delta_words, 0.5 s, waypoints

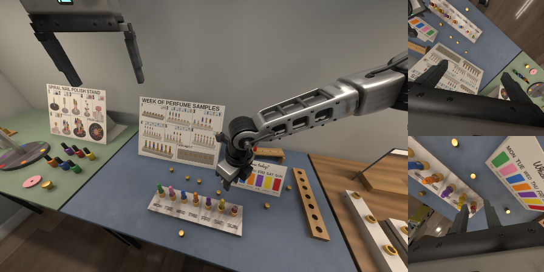R 88 402 241, 0 100 0, 75 0 66, 32. L -190 85 280, 0 100 0, -99 0 -16, 110. Base. Camera 548, 0 64 77, 100 0 0

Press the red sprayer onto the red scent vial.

R right 71 up 14 away 102 cw 1 L right 0 B500500500
